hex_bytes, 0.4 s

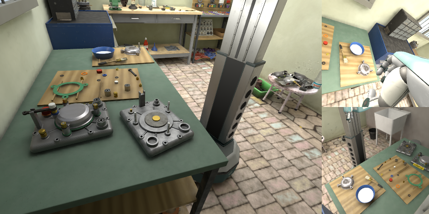R 36 -9 1102, 11 99 -6, -87 13 48, 23, tips 16 20 106, 17 74 107, 6 44 74. Base. Camera 1251, 3 59 81, 100 -6 0

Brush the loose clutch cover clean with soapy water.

7F28077FF800800800C1C800800800800800800800800800844802854
